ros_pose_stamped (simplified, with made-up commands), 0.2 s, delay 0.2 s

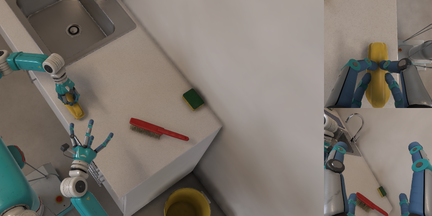R 415 -151 387, 74 66 -7, 66 -75 -4, 126, tips 0 -73 123, 72 0 123, 0 72 123, -72 0 123. L 461 115 88, 0 -53 -85, -70 -60 38, 24, tips 0 12 120, 10 0 119, 0 -25 122, -25 0 122. Camera 222 -621 1775, 30 26 -92, 80 -59 9
right_pose: {position: {x: 0.4148, y: -0.1506, z: 0.3866}, orientation: {x: -0.689, y: -0.248, z: -0.632, w: 0.255}}
right_gripper: {position: 0.1261}
right_thumb: {thumb_x: 0.0000, thumb_y: -0.0725, thumb_z: 0.1232}
right_index: {index_x: 0.0724, index_y: 0.0000, index_z: 0.1233}
right_middle: {middle_x: 0.0000, middle_y: 0.0724, middle_z: 0.1233}
right_ring: {ring_x: -0.0724, ring_y: 0.0000, ring_z: 0.1233}
left_pose: {position: {x: 0.4611, y: 0.1152, z: 0.0883}, orientation: {x: 0.889, y: -0.366, z: 0.102, w: 0.254}}
left_gripper: {position: 0.0236}
left_thumb: {thumb_x: 0.0000, thumb_y: 0.0122, thumb_z: 0.1200}
left_index: {index_x: 0.0104, index_y: 0.0000, index_z: 0.1189}
left_middle: {middle_x: 0.0000, middle_y: -0.0248, middle_z: 0.1224}
left_ring: {ring_x: -0.0250, ring_y: 0.0000, ring_z: 0.1225}

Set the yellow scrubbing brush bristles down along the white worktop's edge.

right_pose: {position: {x: 0.4145, y: -0.1506, z: 0.3867}, orientation: {x: -0.688, y: -0.248, z: -0.633, w: 0.254}}
left_pose: {position: {x: 0.4611, y: 0.1151, z: 0.0891}, orientation: {x: 0.890, y: -0.366, z: 0.102, w: 0.253}}
left_gripper: {position: 0.0517}
left_thumb: {thumb_x: 0.0000, thumb_y: 0.0323, thumb_z: 0.1230}
left_index: {index_x: 0.0327, index_y: 0.0000, index_z: 0.1231}
left_middle: {middle_x: 0.0000, middle_y: -0.0325, middle_z: 0.1232}
left_ring: {ring_x: -0.0327, ring_y: 0.0000, ring_z: 0.1232}
